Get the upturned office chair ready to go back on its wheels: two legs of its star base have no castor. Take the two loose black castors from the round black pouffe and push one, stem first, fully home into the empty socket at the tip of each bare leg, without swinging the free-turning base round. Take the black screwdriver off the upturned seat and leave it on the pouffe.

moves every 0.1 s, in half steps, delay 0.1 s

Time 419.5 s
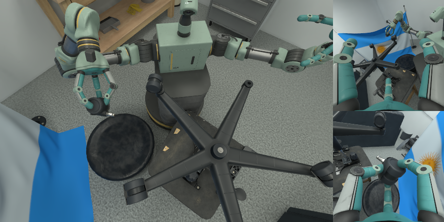C564 R451603310518550415402517490039t500483643i530514646m471514646e397629368 L613579354403507478478493597142t500582647i571459647m429459647e655640390

R598416556477476531500
R602428562477478531500
R605436566479480531500i470492487e556414504
R609446568481480533500t500505498
R611452568481480535500
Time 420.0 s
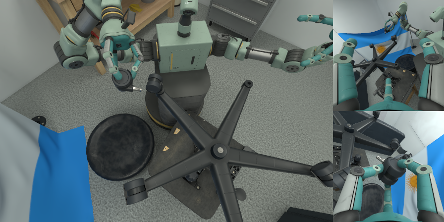C564 R473586322522541411404492472039t500483643i530514646m471514646e408611365 L613580354403507478478493597142t500582647i571459647m429459647e655640390

R615460566483480537500i471493487
R619468563483482537500
R622476561485482539500i470493487
R624484559485484539500e602426510
R624492555488484541500e608434510
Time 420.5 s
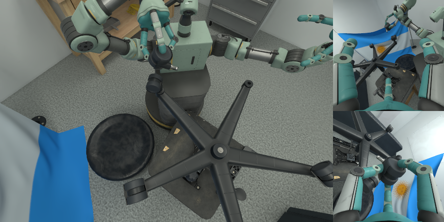C564 R499579335524536410415462463039t500483643i530514646m471514646e425592369 L613580354403507478478493597142t500582647i571459647m429459647e655639390

R626500553488484541500
R626510549488484543500
R628516547488484543500
R628522545488484541500
R628526541490484540500m528493488e623470515
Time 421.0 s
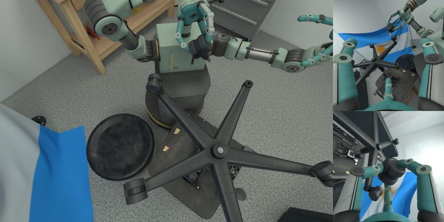C564 R530581347522535409439432459039t500483643i529514646m471514646e454577374 L613580354403507478478493597142t500582647i571459647m429459647e655639390

R626532539490484540500e625480515
R625536535490482540500t500505498
R623540531488482541500
R623542529488482543500
R617544523488484543500e617508523
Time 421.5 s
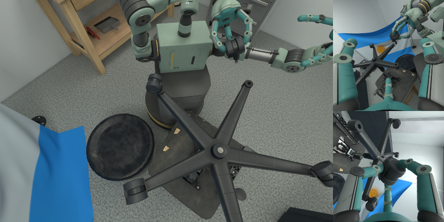C564 R555588353523535409465416459039t500482643i529514646m471514646e475574378 L613580354403507478478493597142t500582647i571459647m429459647e655639390

R611544518486482543500e611516520
R596546504483482539500t500504498
R578546493483482537500
R547544476483484531500
R521538465485486525500
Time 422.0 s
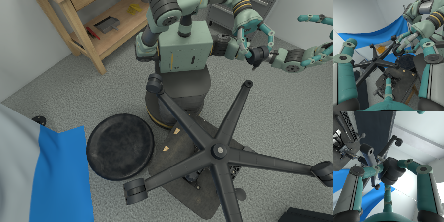C564 R577599355523532408497406466039t500482643i529514646m471514646e497576383 L613580354403507478478493597142t500582647i571459647m429459647e655639390

R497528462489490516500m529494488
R487518466492494510500
R487506480
R492500492
Rt500504499
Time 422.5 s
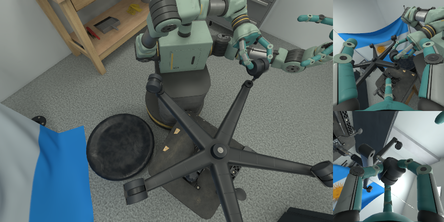C564 R578604348526528408509404473039t500482643i529514646m471514646e497579378 L613580354403507478478493597142t500582647i571459647m429459647e655639390

hold
hold
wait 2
R496496502i470494487
R494496502
hold
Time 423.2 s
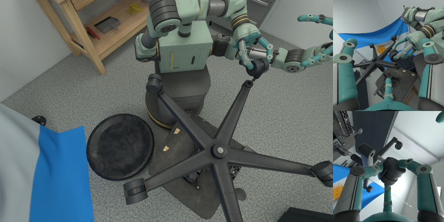C564 R577604348526528408509404473039t500482644i529514646m471514646e497579378 L613580354403507478478493597142t500582647i571459647m429459647e655639390

hold
hold
hold
R496500502506500502500
R496504502512500504500
R494508500516500503500
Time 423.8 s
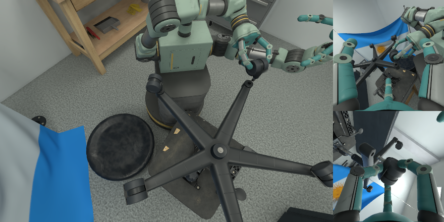C564 R577604348525530408510405472039t500482644i529514646m471514646e497578377 L613580354403507478478493597142t500582647i571459647m429459647e655639390

R496510500512500502500
hold
R498500502502500500500
hold
hold
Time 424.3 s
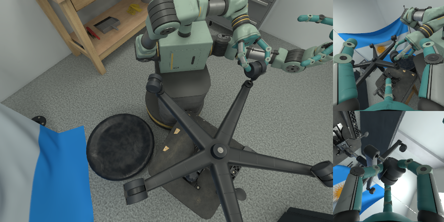C564 R577606348525536410511407465039t500482644i529514646m471514646e496579376 L613580354403507478478493597142t500582647i571459647m429459647e655639390

R496498502
hold
R496500502
R496502500
R496506500m529495488e508508490
R496508502
R498510502
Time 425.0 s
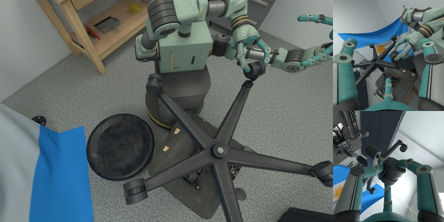C564 R576607348525536410511407465039t500482644i529514646m471514646e496580375 L613580354403507478478493597142t500582647i571459647m429459647e655639390

R498510502
R498510502
R496510502t500503499
R496510500
R496510500
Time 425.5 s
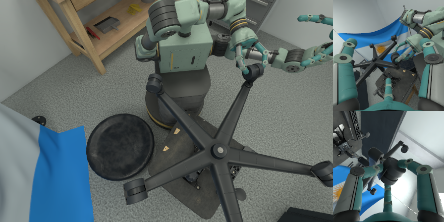C564 R576610348525536410511407465039t500482644i529514646m471514646e497581374 L613580354403507478478493597142t500582647i571459647m429459647e655639390

R496510498
R496510500
R496510498
hold
hold
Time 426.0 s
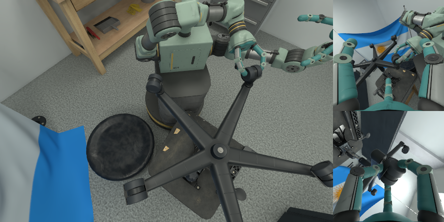C564 R576612347525536410511407466040t500482644i530515646m471514646e497581373 L613579355403507478478493597142t500582647i571459647m429459647e655639390

R498496500
hold
hold
hold
hold
hold
